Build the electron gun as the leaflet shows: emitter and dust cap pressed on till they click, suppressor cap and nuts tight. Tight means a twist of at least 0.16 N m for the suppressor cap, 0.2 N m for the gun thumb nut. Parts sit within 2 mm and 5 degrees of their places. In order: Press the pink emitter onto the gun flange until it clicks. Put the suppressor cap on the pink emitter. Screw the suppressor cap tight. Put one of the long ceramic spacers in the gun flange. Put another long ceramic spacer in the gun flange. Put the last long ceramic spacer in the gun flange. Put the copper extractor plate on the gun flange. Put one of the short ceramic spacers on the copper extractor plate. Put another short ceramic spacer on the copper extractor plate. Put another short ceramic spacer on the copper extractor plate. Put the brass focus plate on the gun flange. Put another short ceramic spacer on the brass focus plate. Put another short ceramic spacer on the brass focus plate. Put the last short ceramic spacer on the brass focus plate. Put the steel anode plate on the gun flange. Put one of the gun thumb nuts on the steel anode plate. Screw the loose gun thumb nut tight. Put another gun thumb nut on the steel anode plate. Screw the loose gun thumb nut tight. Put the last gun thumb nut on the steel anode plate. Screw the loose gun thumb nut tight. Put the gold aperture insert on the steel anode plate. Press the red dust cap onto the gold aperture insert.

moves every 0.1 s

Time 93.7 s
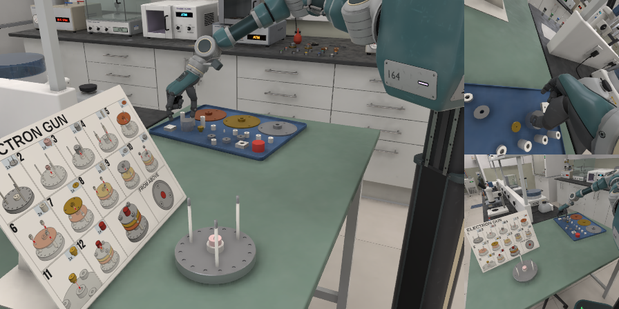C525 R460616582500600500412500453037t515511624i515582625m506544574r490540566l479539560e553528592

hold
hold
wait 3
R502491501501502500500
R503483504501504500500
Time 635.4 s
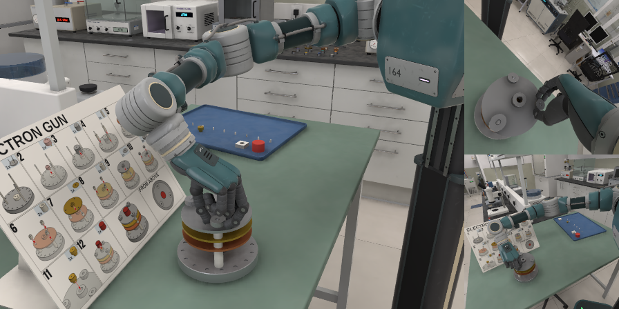C525 R492602410500600500598500479022t515527624i524564626m506564625r490540566l479539559e498547486

R502499500500503500500i500494500m500495500
R502499500500504500500i500494500m500495500
R501500500500508500500i500494500m500501500
R501500500500513500500i500494499
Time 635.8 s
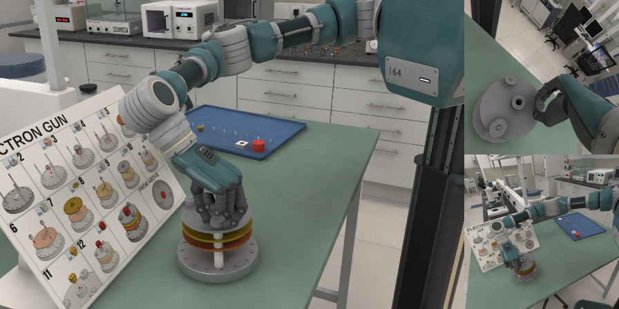C525 R493602410500600500595500469021t515524624i524557626m507562626r490540566l479539559e498547488

R500500500500524500500t500501500i499498499m500497499e494500525
R500500500500539500500t501507499i499496498m500494498r500500498
R500499500500548500500t501513497i498494497m499491497r500500497l500500497
R500499500500549500500t502517496i498491497m499489496e494490542
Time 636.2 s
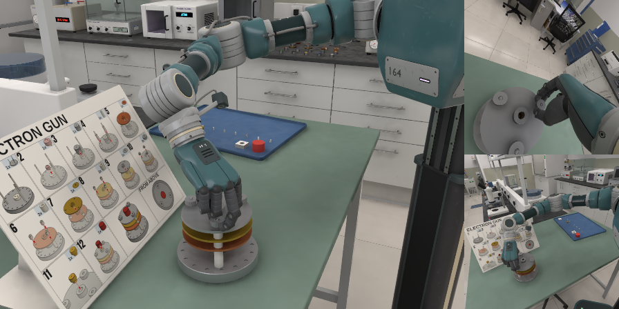C525 R493602410500600501562500422015t515529623i524556625m506562626r490540564l479540558e495547503

R499498500499546500500t501513496r500500497
R499498500499541500500t501513497i498491497m500487495r500500497l501501498e497477525
R500498500500536500500i498490497m500486495l501501498
R500498500500534500500r500500497l501501498
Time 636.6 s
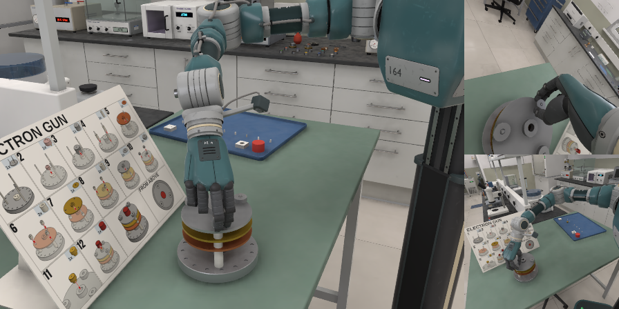C525 R493602410501600500508500400014t515530624i525555625m507563627r490540561l479540555e493538514

R500499501500533500500m499485494r500501497l500500498e500493505
R500499502501533500500t501513496l500500498
R501500503501535500500r500501497l500500498
R501500503501540500500
